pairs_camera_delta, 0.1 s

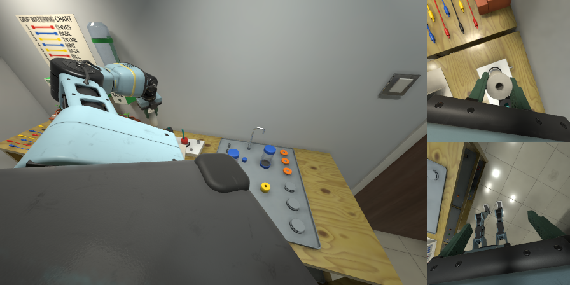R 292 289 57, 0 77 64, 41 58 -71, 110. L -352 -158 808, -24 57 79, 72 -44 53, 39. Base. Head 66 39. Camera 607, 0 -77 -63

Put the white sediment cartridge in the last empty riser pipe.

R: position x=+0 y=+0 z=+0 | L: position x=+0 y=+4 z=+3 grip=-6 | base forward=+0 left=+0 turn_left=+0.0
